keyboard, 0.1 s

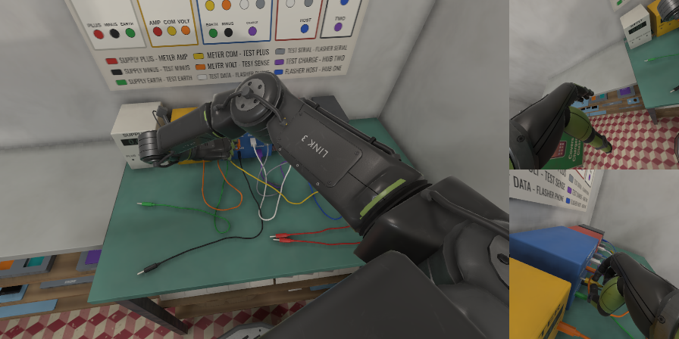R -79 499 502, 27 85 45, 92 -37 14, 0, tips 17 37 107, 18 55 109, 6 45 62, -10 43 56, -22 42 51. L -435 318 35, 1 100 0, 49 0 -87, 96, tips 15 12 123, 21 -106 124, 4 -106 125, -13 -107 122, -28 -104 102. Base. Head -29 49. Camera 576, 0 76 65, 100 0 0

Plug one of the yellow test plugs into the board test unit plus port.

R> w2
